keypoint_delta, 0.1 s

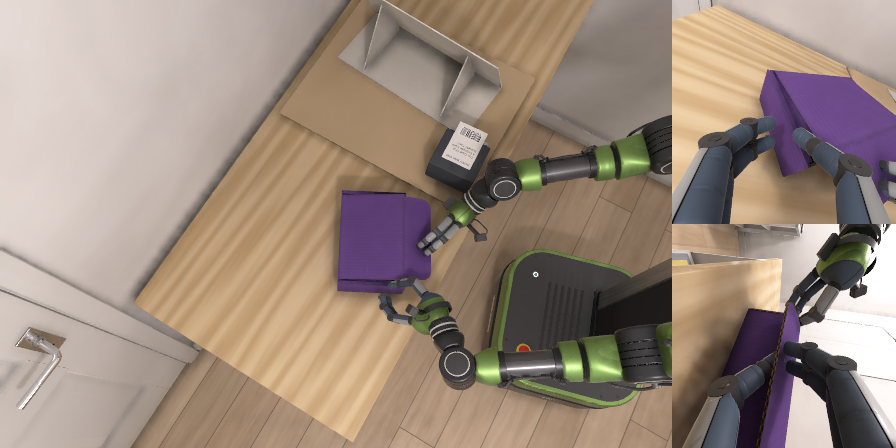R 202 1262 388, -74 12 -67, 6 -97 -24, 0, tips 0 -8 144, 12 7 146, -12 8 146. L 118 1259 278, -68 52 51, 43 -28 86, 18, tips 0 18 146, 12 -17 146, -12 -16 146. Base. Camera 2144, 0 94 33, 100 0 0

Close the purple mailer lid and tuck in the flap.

R494480500498500503500501500t500525485i500480490m500480489 L501512503495511483508502508t500495500i500500500m500500500 B500500500
